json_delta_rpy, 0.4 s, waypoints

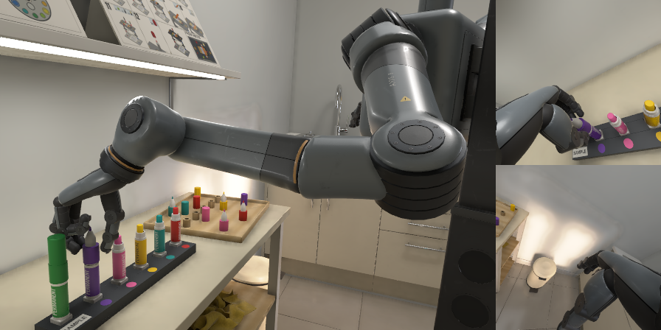R 380 -424 282, 0 -1 -100, 100 -1 0, 96, tips 17 -13 122, 29 106 123, 6 107 125, -18 107 121. L 319 607 121, 0 0 -100, -75 -66 0, 28, tips 17 -24 123, 26 -69 125, 6 -69 124, -13 -40 66. Base. Camera -230 813 358, 69 -70 -18, -71 -71 4

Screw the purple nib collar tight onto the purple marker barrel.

{"right": {"position": {"x": 0.1, "y": 0.0, "z": 0.0}}, "left": {"position": {"x": 0.5, "y": 0.4, "z": -1.5}, "rotation": {"roll": 0.3, "pitch": 0.2, "yaw": 2.1}, "grip": 0.29, "thumb": {"thumb_x": 0.0, "thumb_y": -0.1, "thumb_z": 0.0}, "index": {"index_x": 0.0, "index_y": 1.6, "index_z": -0.5}, "middle": {"middle_x": 0.0, "middle_y": -0.1, "middle_z": 0.0}, "ring": {"ring_x": -0.2, "ring_y": 0.0, "ring_z": 0.0}}, "base": {"forward": -0.1, "left": 0.2, "turn_left": 0.0}}
